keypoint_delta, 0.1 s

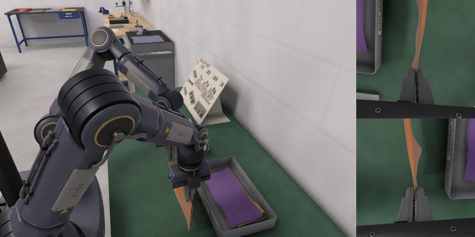R 31 579 515, 0 100 0, 95 0 31, 3. L -28 578 695, -1 100 -1, -95 -1 -32, 2. Base. Camera 1596, 0 51 86, 100 0 0

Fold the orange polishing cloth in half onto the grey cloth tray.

R501500498495500499504500502 L501500498503500503495500500 B500500500
